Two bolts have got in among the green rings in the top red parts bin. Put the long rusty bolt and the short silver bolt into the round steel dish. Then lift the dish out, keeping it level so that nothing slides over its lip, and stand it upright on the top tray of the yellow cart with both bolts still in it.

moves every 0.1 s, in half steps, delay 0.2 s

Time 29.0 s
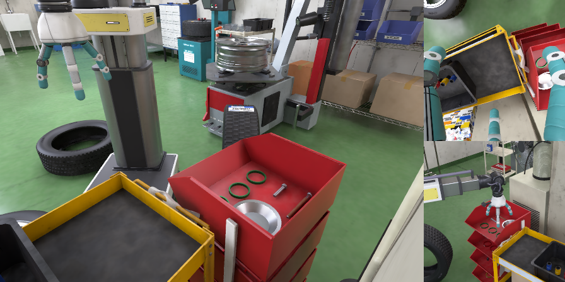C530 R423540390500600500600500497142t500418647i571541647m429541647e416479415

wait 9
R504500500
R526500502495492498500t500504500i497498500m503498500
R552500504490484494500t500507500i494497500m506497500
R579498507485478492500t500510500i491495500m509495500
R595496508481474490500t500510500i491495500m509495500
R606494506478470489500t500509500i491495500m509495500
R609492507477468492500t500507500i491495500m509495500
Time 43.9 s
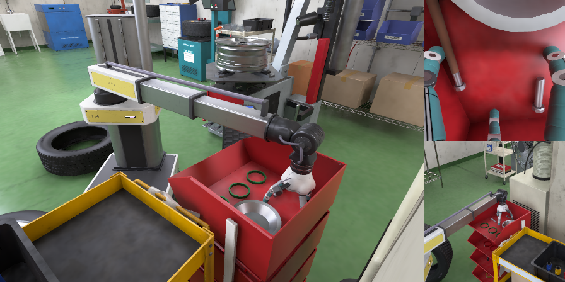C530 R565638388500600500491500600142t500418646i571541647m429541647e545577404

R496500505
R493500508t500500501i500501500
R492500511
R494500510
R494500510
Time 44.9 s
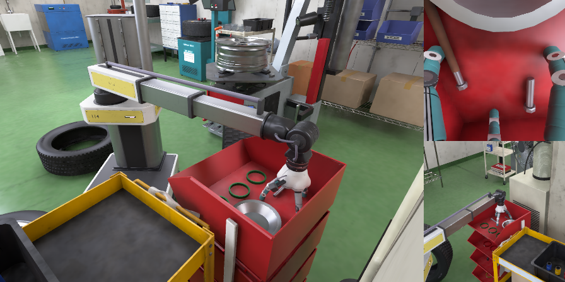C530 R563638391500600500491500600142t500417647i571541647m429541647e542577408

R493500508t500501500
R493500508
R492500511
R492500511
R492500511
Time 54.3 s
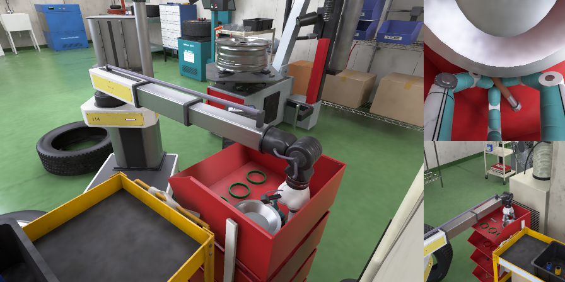C530 R559641376500600500525500597012t500491633i516510633m488507632e540580394

Rt500510491i484490488m516491488
Rt500516484i476485478m523487478
R504500507496500497500t500517484i476484477m520488480
R510500515492500493500t500516487i476484478m520488480
R516498525486500487500
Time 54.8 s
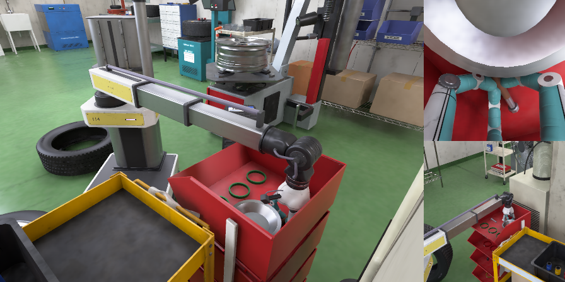C530 R559641377500600500525500597004t500495630i513510631m493504629e540580394

R523494533481500481500i477485480
R527490538478500476500
R528484539478500471500
R524480537480500468500
R522474536484498466500
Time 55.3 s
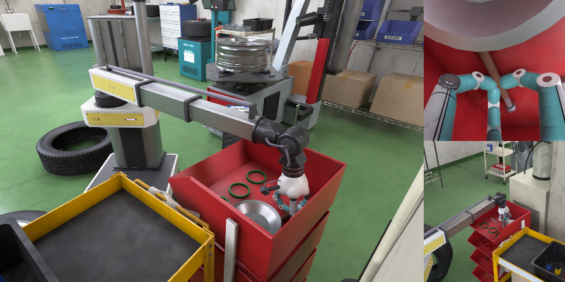C530 R565640384515598485526511596003t500495630i512510631m493503630e537580407

R513470525484498466500
R501466511482500467500
R493462499478500468500
R488458495479502470500i478484479
R477458487480504472500
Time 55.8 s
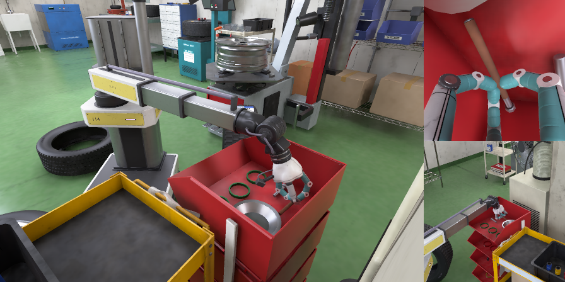C530 R570633389542586470530518594003t500495630i512510631m493503630e525580423

R463460474486508474500
R446472459494512481500
R433490448505514488500
R429500445510512493500
R434504449512512496500
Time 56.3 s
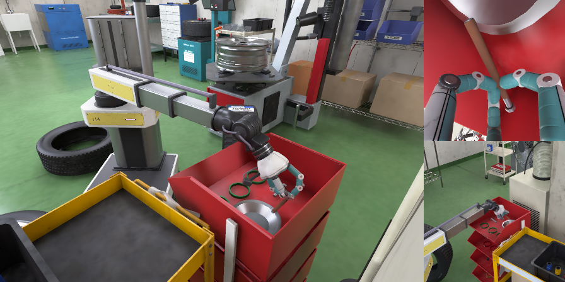C530 R561624382556571457540522589003t500495630i512510631m493503630e509580426

R447504461510510497500
R458504468508508498500i479483479
R472504479506506499500
R487502489
hold
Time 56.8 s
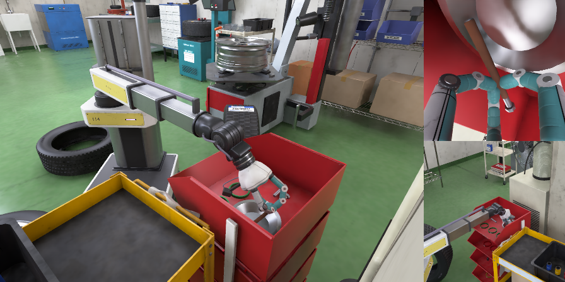C530 R546625371555573459549513586003t500495630i512510631m493503630e495580416

hold
hold
R500504500503502501500
R501508497506506503500
R502512495509508504500
R502516492511508508500
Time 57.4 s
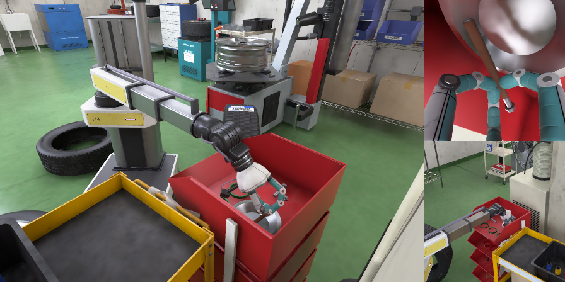C530 R546625371554574459550511586003t500495631i512509631m493503630e495580415

R501518493510508510500
R503518496508506511500
R502514499507504510500
R502512499506502511500
R500510500505502509500
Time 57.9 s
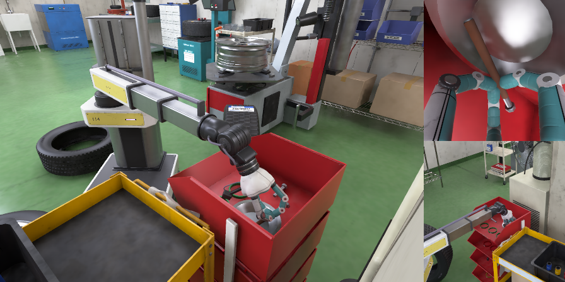C530 R546630369545581462555508583003t500495631i512509631m493503630e499580411

R500508500t500513490i483487486m516492485
R500504500502500504500t500505497i494494496m506497496
Rt500499500i499500500m501500500
Ri500500499m500501500
Rt500499499i500500499m499501499
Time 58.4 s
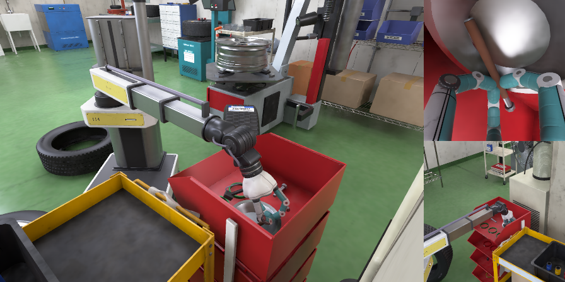C530 R546632369540584464555508583004t500494631i513510631m493503631e503580410

Ri500500499m499501499
Rt500498499i502501499m498501499
Rt500491501i507503500m494504501
Rt500490501i508503501
Ri507502502m495504502
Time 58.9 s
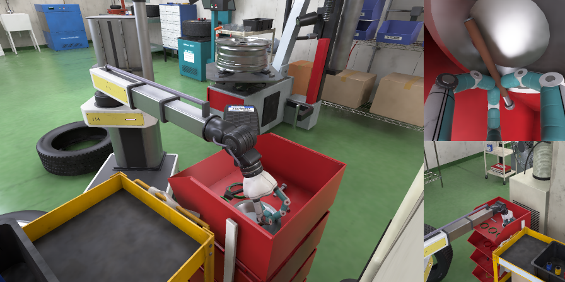C530 R546632369540584465555508583009t500492631i514511631m491504630e503580410

R500500500i505502502
Ri504501502m498502501
Rt500499501i504501502
hold
Ri503502501
R500498500499500498500t500498500i504503501m498501500
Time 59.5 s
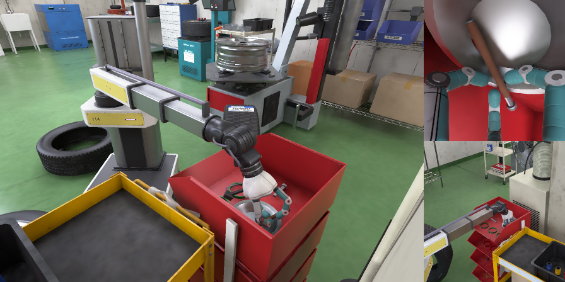C530 R546632369540585465555508583025t500482633i522512633m484509632e503580409

R500488504492500493500
R501478511484500488500t500497500i505504501m497502501
R510470535482496484500t500494500i507506500m495503500
R521470559482490484500t500491500i510508504m492504500
R532478588485484490500i510509505
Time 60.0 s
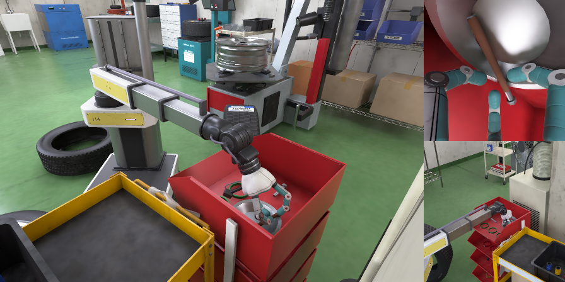C530 R546629370545580460555511583032t500479633i526514633m482510633e501580413

R537488598491482496500
R537506589502482504500i502502501
R533522573515482510500i495497498
R524532553524484514500i493495496
R517532536530486513500i493495496
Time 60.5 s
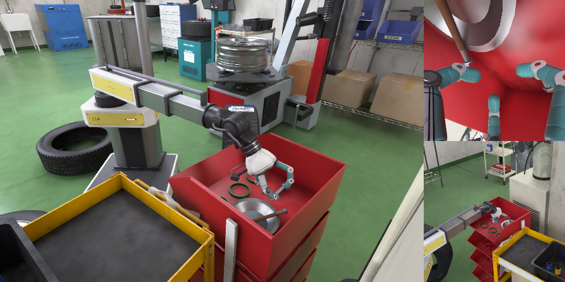C530 R555626392553576462544514589051t500471633i535521638m475514632e501580431

R512530523533486514500
R510528519534486516500i497498498
R510526518533488519500i497498499
R510522518530490522500
R511522517520492528500
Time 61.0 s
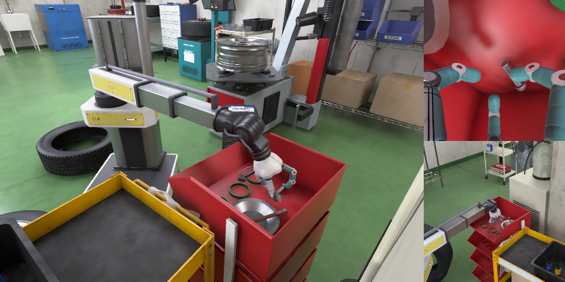C530 R559634401546589490532494595044t500470633i528516633m475514632e510580425

R511522517512494535500
R509520513504496537500
R505516509498498535500
R505510509495498532500
R505506504494500526500
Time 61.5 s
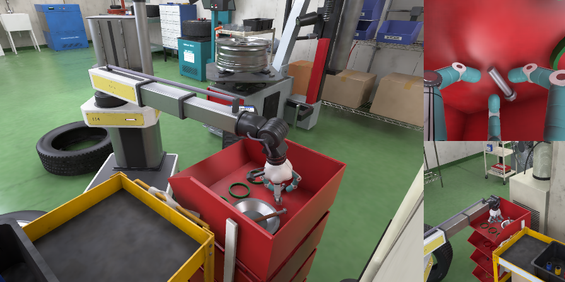C530 R561640405520598504529490595043t500471633i526515633m475514632e526580418

R504504503495500521500
R503502501494500515500
R502500499496500509500
R500500500i500501501
hold
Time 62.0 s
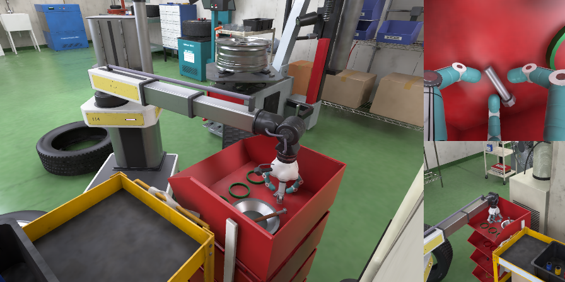C530 R561641406501600500530500595042t500471632i525514632m475514632e539580421

hold
Rt500504500i498499501m503499501
Rt500506500i496498501m504498501
hold
Rt500504500i496498500m504498500
Rt500503500i496498500m504498500
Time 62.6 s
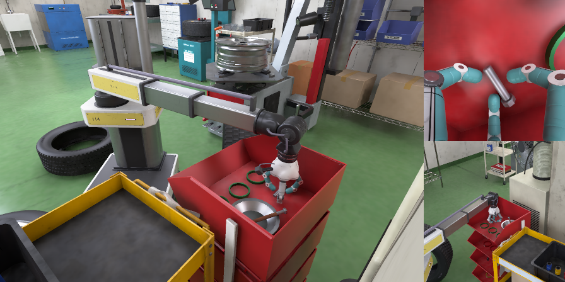C530 R561641406500600499530501595038t500474633i524513632m476513632e540580421

Ri496498500m504498500
Rt500503500i496498500m504498500
Rt500503500i496498500m504498500
Rt500503500i496498500m504498500
Rt500504500i496498500m504498500
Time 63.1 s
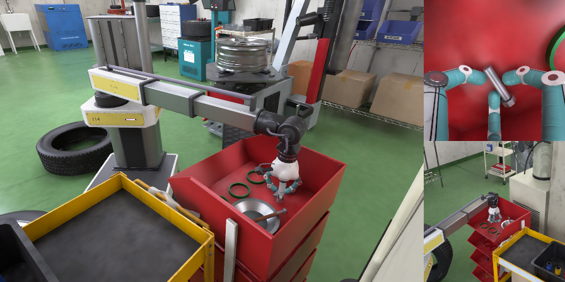C530 R561641406500600499530501595026t500479632i518510632m482510632e540580422

Rt500504500i496498500m504498500
Rt500504500i501500500m501499500
Rt500504500m499501500
Rt500504500
Rt500499500m500501500
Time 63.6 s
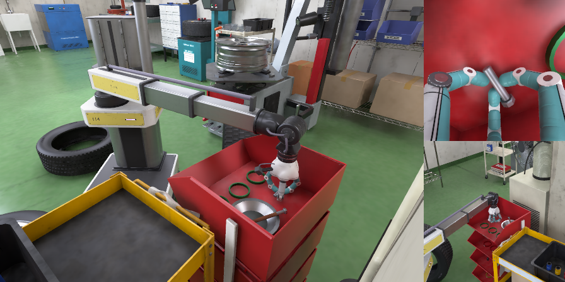C530 R561641406500600499530501595016t500484633i514508632m486508632e540580422

Rt500506495i489494493m511494493
Rt500512490i480488484m520488484
Rt500518485i475485476m524486477
Rt500515489m519492484
Rt500513493i476484477m518495488
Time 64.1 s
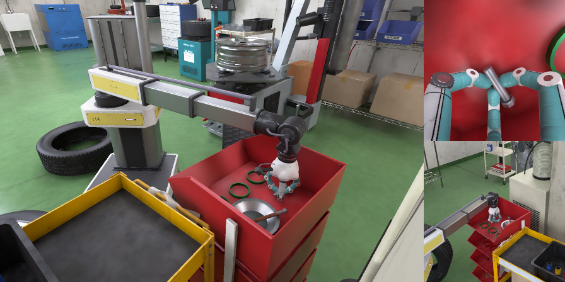C530 R561642406500600499530501595008t500489630i513508631m491503628e540580421

hold
Ri477483476
Rt500512492m519496486
Ri476482474m519496485
hold
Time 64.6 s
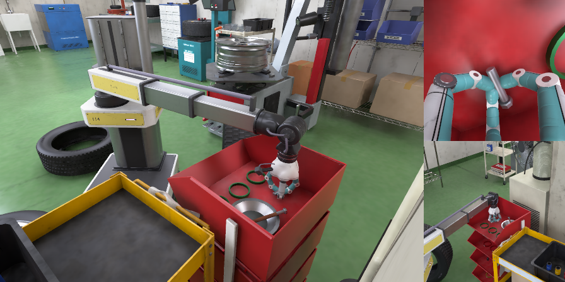C530 R561641406500600499530501595005t500492629i512509631m493501628e540580422

hold
Rm519497485
Ri477481473
Rm520498486
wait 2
R499492498e499492498
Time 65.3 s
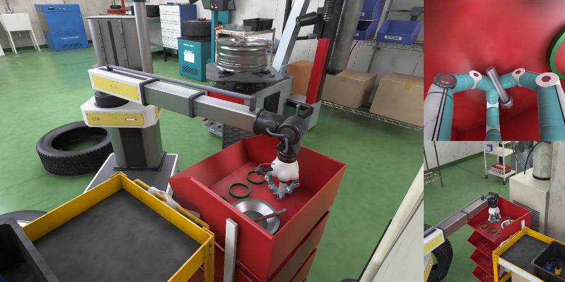C530 R561641406500600499530501595005t500492629i513509631m493501628e540580422

R499480498i477481472m519499486e499480498
R500474500e499476498
R500482500m519500487e500484500
hold
hold
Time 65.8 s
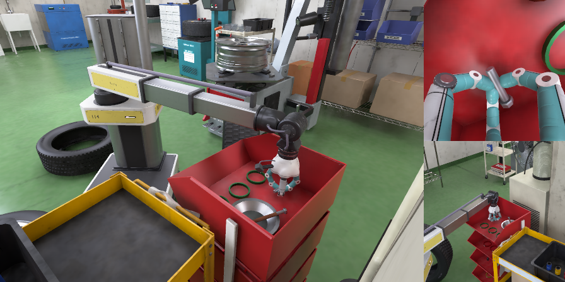C530 R561638406500600499530501595004t500492629i513508631m493501628e540577421

R498500501497500490500
R496498500494500481500t500511493i477481472m519501488
R491494500489500472500
R489490497485500467500
R485482494479502466500
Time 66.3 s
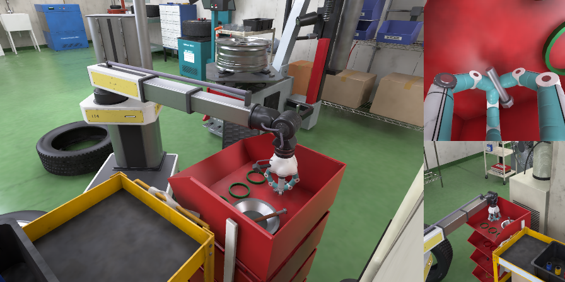C530 R560637406509600497530501595004t500492629i513508631m493501629e536576423

R484478491477504467500i477481471m519502488
R479474486472506474500
R475472484469506480500
R474472482465508490500i476481470m519503489
R471472479465512498500
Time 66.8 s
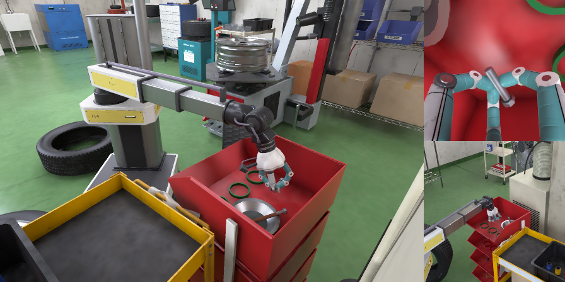C530 R557632403533591476534512593004t500492629i514507631m494502629e517576432

R469472476465514503500t500513490i474487477m518491482
R467468472464514506500
R464468472465514507500
R462470468467516511500
R456482460480518518500
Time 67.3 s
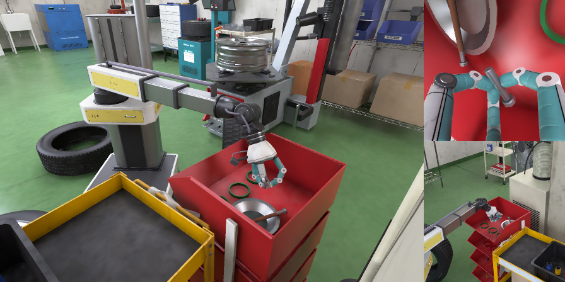C530 R549625396529579446543540581004t500492629i513509632m494502629e510576443

R456500456493518524500
R461512457504518528500
R471518463510516531500i476484476
R477518469513516532500
R478514471515516533500
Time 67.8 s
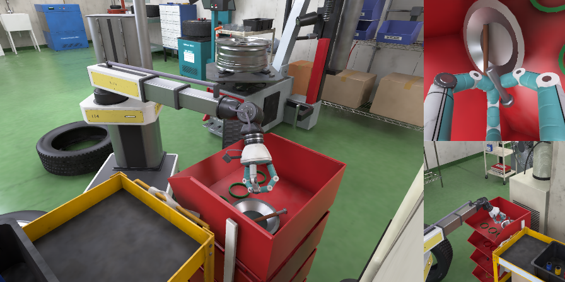C530 R538623386506577436544555570004t500492629i513509632m494502629e512576441

R479512473517516532500
R481510474519516531500
R483508477520514528500
R485508481523514526500
R488514486530512518500
